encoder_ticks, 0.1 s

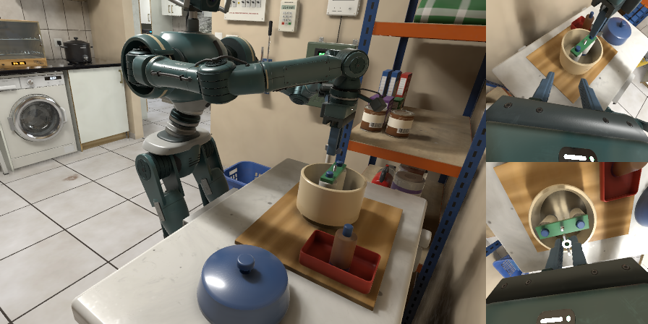R joints 90 11 -76 53 -98 101 40, 591 -87 1058, -1 0 -100, 2 -100 0, 17. L joints 58 38 -38 105 -106 78 -4, 536 109 1101, 41 -58 -70, -82 -58 0, 48. Torso joints 430. Base. Camera 788 -804 1325, -50 76 -41, 82 57 6
3076,2168,1178,2647,934,3202,2507,17,2707,2481,1615,3246,841,2940,1997,48,430,0,0,2048

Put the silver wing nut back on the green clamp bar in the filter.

3066,2135,1169,2588,920,3175,2496,0,2708,2479,1614,3245,842,2941,1996,48,430,0,0,2048
